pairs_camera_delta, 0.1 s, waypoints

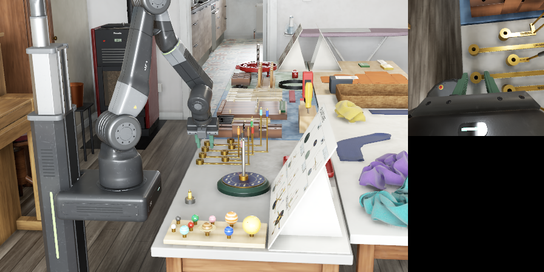R 5 31 2126, 9 69 72, 99 1 -13, 37. Camera 1435, -2 -96 -28

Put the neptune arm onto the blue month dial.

position x=+0 y=+6 z=+1 rotation rx=+0.2 ry=-0.1 rz=-0.1 grip=-22
